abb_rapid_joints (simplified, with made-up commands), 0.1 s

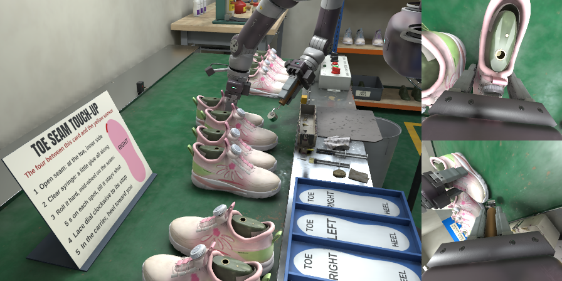R joints 18 41 76 56 -89 -48 -78, 413 -132 74, 32 67 -67, -33 -58 -74, 22. L joints -24 79 17 44 -12 33 -133, 558 -5 40, 16 5 -99, 25 -97 -1, 68. Torso joints 846. Base. Camera 149 1017 512, 38 -81 -46, -91 -42 0
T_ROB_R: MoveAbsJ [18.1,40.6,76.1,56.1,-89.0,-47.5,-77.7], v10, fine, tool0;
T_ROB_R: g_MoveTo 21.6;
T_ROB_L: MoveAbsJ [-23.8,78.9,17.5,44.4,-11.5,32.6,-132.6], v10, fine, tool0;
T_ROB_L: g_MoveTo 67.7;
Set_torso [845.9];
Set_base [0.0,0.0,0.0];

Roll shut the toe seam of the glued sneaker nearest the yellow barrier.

T_ROB_R: MoveAbsJ [18.2,48.8,67.2,51.9,-98.7,-49.0,-70.6], v400, fine, tool0;
T_ROB_R: g_MoveTo 12.2;
T_ROB_L: MoveAbsJ [-23.7,80.6,17.3,43.3,-12.0,31.5,-132.1], v80, fine, tool0;
T_ROB_L: g_MoveTo 57.7;
